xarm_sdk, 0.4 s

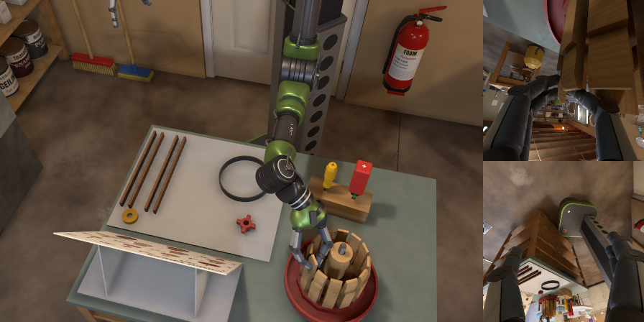R 389 -379 231, -19 25 -95, -96 -27 12, 126, tips 0 -75 146, 12 74 147, -12 74 147. L 399 722 185, 30 68 -67, -93 35 -6, 6, tips 0 12 144, 12 -12 146, -12 -11 146. Base. Camera 802 1046 1233, -32 -51 -80, -85 52 0
right.set_servo_cartesian([388.9, -378.5, 230.7, 172.8, 16.7, -76.4])
right.set_gripper_position(850)
right.move_thumb(0.0, -74.9, 145.6)
right.move_index(11.5, 73.7, 146.7)
right.move_middle(-11.5, 73.7, 146.7)
left.set_servo_cartesian([399.1, 722.1, 184.5, -174.5, 47.8, -106.5])
left.set_gripper_position(41)
left.move_thumb(0.0, 11.6, 144.5)
left.move_index(11.5, -11.9, 145.8)
left.move_middle(-11.5, -11.4, 146.0)
base.move(0.0, 0.0, 0.0)

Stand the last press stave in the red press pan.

right.set_servo_cartesian([388.8, -378.4, 230.7, 172.8, 16.8, -76.4])
right.move_index(11.5, 73.6, 146.8)
left.set_servo_cartesian([398.7, 722.4, 173.1, -174.5, 47.8, -106.5])
left.set_gripper_position(0)
left.move_thumb(0.0, 1.9, 140.3)
left.move_index(11.5, -4.7, 143.1)
left.move_middle(-11.5, -3.2, 142.8)
base.move(0.0, 0.1, 0.0)
